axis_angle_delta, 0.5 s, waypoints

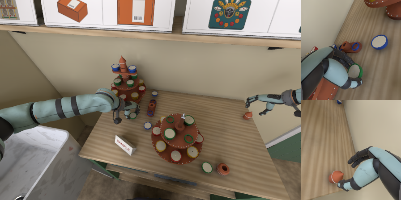R 563 -474 836, 0 0 -100, 77 64 0, 45, tips 12 10 105, 18 68 106, 3 68 105. L 529 119 796, 0 0 -100, -70 71 0, 32, tips 13 -16 104, 18 -61 105, 3 -61 105. Base. Camera 194 4 1288, 67 5 -74, 6 -100 -1

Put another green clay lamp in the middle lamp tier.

right position: -0.1 0.0 0.0; gripper: 4.5; thumb: 0.0 -0.1 0.0; index: 0.0 0.1 0.0; middle: 0.0 0.0 0.0
left position: -2.5 -4.9 10.1; rotation: 0.05 -0.11 -0.99 1.4; gripper: 1.7; thumb: 0.1 -1.1 -0.2; index: 0.0 0.8 -0.2; middle: 0.0 0.2 -0.1
base: 0.0 0.0 0.0
